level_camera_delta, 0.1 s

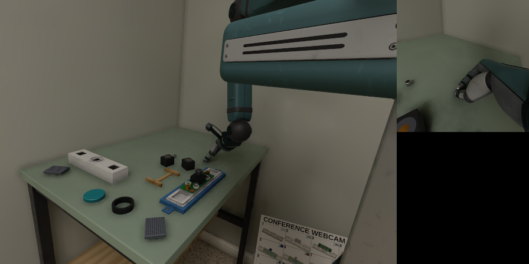R 61 319 774, -53 83 18, 33 0 95, 1, tips 15 33 124, 16 56 126, 7 43 68. Base. Camera 1133, 2 26 96, 100 -8 0

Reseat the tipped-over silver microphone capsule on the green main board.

R501503500506510514499t500503499i500497499m500500500 B500500500
